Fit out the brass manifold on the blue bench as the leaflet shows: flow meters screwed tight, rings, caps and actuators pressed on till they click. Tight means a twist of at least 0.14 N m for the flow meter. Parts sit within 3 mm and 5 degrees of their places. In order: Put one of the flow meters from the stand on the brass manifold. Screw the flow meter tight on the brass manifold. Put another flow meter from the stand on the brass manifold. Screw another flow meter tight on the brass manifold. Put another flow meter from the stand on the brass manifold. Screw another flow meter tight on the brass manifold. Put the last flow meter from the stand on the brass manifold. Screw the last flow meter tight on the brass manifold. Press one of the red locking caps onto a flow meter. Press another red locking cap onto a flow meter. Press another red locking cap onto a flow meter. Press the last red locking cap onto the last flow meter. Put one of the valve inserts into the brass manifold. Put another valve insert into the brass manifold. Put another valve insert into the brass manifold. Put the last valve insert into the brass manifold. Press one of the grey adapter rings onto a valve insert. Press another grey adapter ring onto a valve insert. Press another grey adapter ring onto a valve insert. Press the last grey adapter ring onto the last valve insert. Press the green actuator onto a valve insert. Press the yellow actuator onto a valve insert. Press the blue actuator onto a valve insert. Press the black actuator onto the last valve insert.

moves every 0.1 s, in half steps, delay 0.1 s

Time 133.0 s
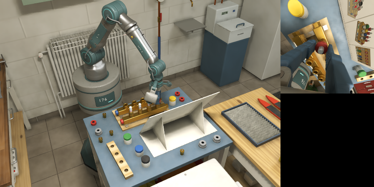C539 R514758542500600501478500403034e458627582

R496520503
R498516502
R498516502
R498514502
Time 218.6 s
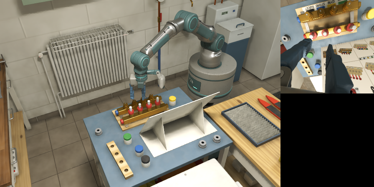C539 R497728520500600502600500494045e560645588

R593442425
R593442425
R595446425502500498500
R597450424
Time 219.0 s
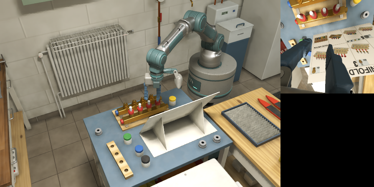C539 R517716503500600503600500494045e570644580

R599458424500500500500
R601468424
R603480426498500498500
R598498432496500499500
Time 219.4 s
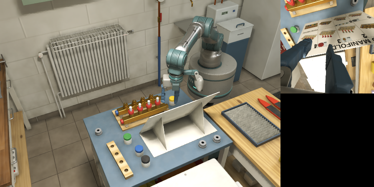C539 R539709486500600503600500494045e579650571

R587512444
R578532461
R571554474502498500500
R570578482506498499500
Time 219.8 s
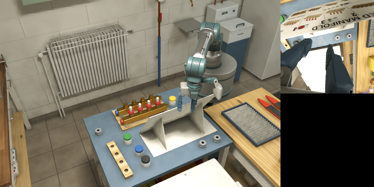C539 R557716476500600503600501495045e587654565

R571596486506500499500
R570608495506500499500
R565612501504500497500
R557614506500500498500
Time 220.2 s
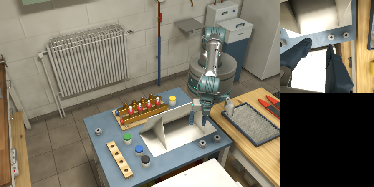C539 R571740474500600508600500495045e593658560

R550614513494500499500
R539604517490500499500
R524588517488498502500
R514566512490498501500
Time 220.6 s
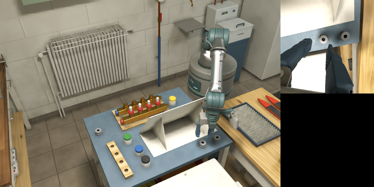C539 R580763476500600503600500495045e596658559

R507544507
R503520504496500499500
hold
hold
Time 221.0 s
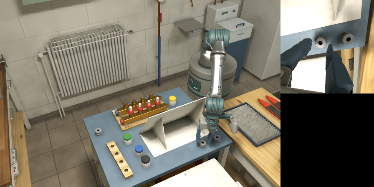C539 R580770477500600500600500495045e596659559

hold
hold
hold
hold
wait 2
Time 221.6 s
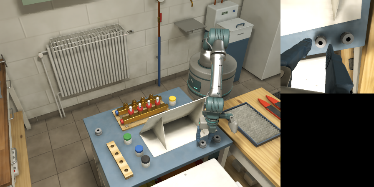C539 R580769477500600500600500495045e596659559

R499516504
R497536506
R497542506
R499532504
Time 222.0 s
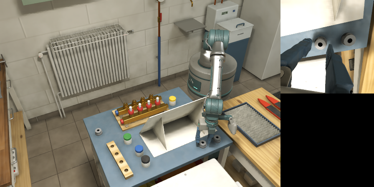C539 R580775477500600500600500495045e595662557

R498516502
R496502503
hold
R499498504
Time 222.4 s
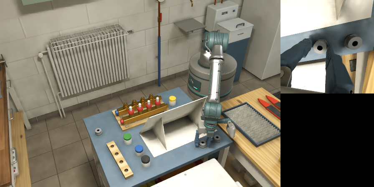C539 R579778477500600500600500495045e595663557

R500498502500500502480
hold
R500498502500500500500
hold
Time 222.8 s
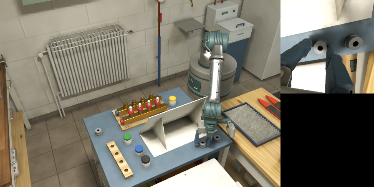C539 R579778477500600500600500495036e595663557

hold
R501498504
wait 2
R501466504
R502432502
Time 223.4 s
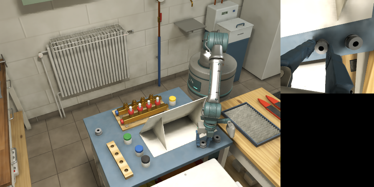C539 R579778478500600500600500495035e595662557

R502398498500502500500
R504384497
R505372493502504500500
R509370489504508499500
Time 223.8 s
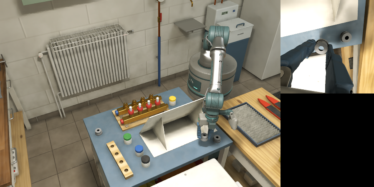C539 R579756477500600500600500494035e597652563

R510368483504510499500
R511370476504512499500
R509382477506516499500
R505398479506516499500
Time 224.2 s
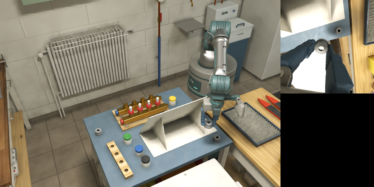C539 R581728472501600502599500486035e598652563

R495420491506514499500
R483438506506512499500
R465452527506506499500
R452462547504500499500
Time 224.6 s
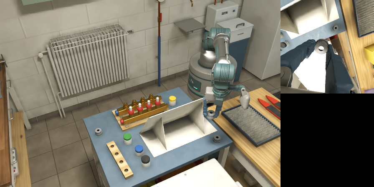C539 R579712470501600507597500476035e595658560

R435470569502496500500
R421476587502492500500
R412482597500490500500
R410490599500492500500
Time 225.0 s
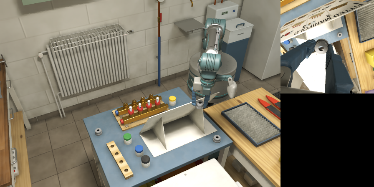C539 R563707485502600508598500481035e589642573

R412496599498498500500
R414502598498504502500
R414510598496514503500
R414518598494524503500
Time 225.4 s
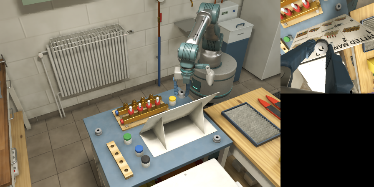C539 R544708506502600506598499480035e584630589

R418530598493538505500
R424542597493546505500
R432552596495546505500
R438560597497542505500
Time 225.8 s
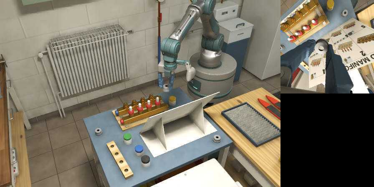C539 R526716526501600500588499453035e579624601

R447564600498532502500
R453568601500522502500
R457574597500514500500
R462578590502510500500
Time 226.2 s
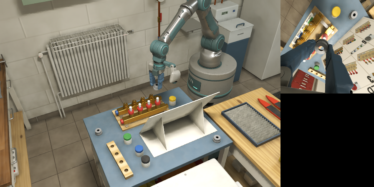C539 R514731547500600499576500435035e573623608

R469580573
R481574551
R490560530
R498542514
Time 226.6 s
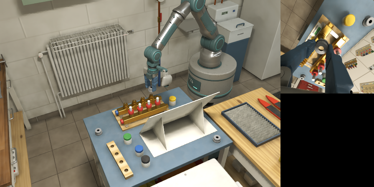C539 R508748561500600500574500432035e566627608

R501520506
hold
hold
R501514504498500500500
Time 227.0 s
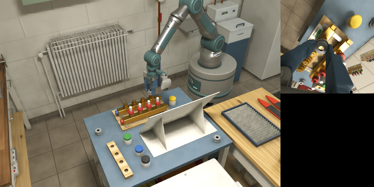C539 R508752562500600500574500433035e565627608

R501530504496500503500
R501534504
R502526502
R502522502
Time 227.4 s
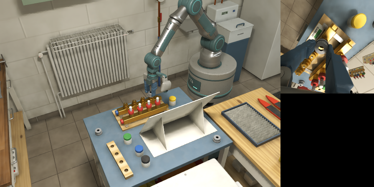C539 R508758562499600499574500433035e563630606

R502520502
R502518502
R502516502
R502518502
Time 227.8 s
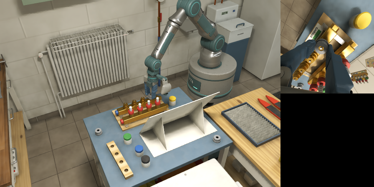C539 R508762562498600499574501432035e562631605

R502514502
R502504502
R502494502
R502492502
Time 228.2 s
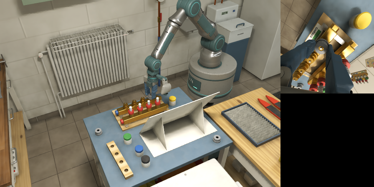C539 R508762562499600498574500433035e562631605

hold
hold
R502496502
hold
hold
hold
R502498502
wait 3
R502498502500500500510
hold
